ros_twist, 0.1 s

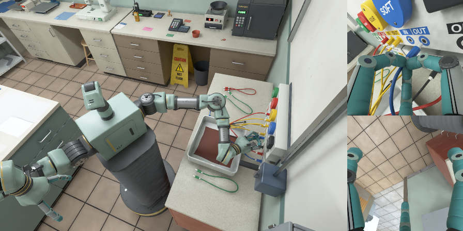R 219 -345 440, 0 0 -100, 57 82 0, 142, tips 0 -82 147, 71 41 147, -71 41 147. L 545 567 212, 20 97 -11, 98 -20 -2, 2, tips 0 11 131, 9 -1 135, -8 0 135. Base. Camera 679 -77 1132, -50 35 -79, 66 75 -8

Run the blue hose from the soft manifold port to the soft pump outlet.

right_twist: {linear: {x: 0.000, y: 0.000, z: 0.000}, angular: {x: 0.00, y: 0.00, z: 0.00}}
right_gripper: {position: 0.142}
right_thumb: {thumb_x: 0.000, thumb_y: 0.000, thumb_z: 0.000}
right_index: {index_x: 0.000, index_y: 0.000, index_z: 0.000}
right_middle: {middle_x: 0.000, middle_y: 0.000, middle_z: 0.000}
left_twist: {linear: {x: 0.008, y: 0.014, z: -0.005}, angular: {x: 0.02, y: -0.05, z: -0.18}}
left_gripper: {position: 0.000}
left_thumb: {thumb_x: 0.000, thumb_y: 0.000, thumb_z: 0.000}
left_index: {index_x: 0.000, index_y: 0.000, index_z: 0.000}
left_middle: {middle_x: 0.000, middle_y: 0.000, middle_z: 0.000}
cmd_vel: {linear: {x: 0.000, y: 0.000}, angular: {z: 0.00}}
